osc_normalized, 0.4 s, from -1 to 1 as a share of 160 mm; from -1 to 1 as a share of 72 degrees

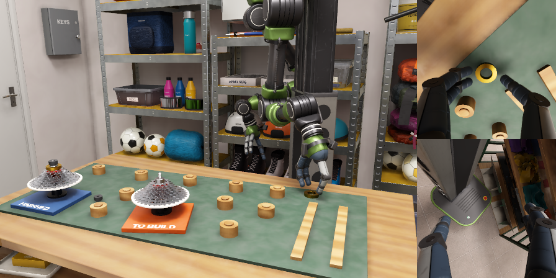R 91 -143 844, -4 57 -82, 63 65 42, 126, tips 0 -75 146, 12 74 147, -12 74 147. L 54 525 942, 1 -1 -100, -31 95 -1, 49, tips 0 34 145, 12 -33 146, -12 -32 147. Base. Camera 427 1541 1352, -6 -97 -24, -100 7 -2

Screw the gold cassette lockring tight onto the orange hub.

[0.000, 0.000, 0.000, 0.000, 0.000, 0.000, -1.00, 0.000, 0.000, 0.000, 0.000, 0.000, 0.000, 0.000, 0.000, 0.000, 0.007, 0.006, -0.036, 0.000, 0.000, 0.000, 0.22, 0.000, 0.000, 0.000, 0.000, 0.000, 0.000, 0.000, 0.000, 0.000, 0.000, 0.000, 0.000]
